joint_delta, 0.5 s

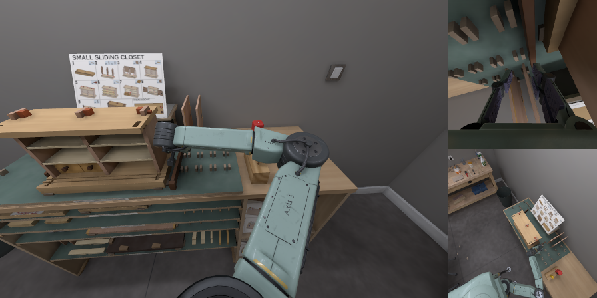R joints 42 104 -83 119 -119 79 -82, 792 148 107, 71 3 -70, 17 96 22, 38. Torso joints 617. Base. Camera 243 -5 511, 80 -4 -60, -6 -100 0

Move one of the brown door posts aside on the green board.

R438508418424413439368500 T499 B500500500
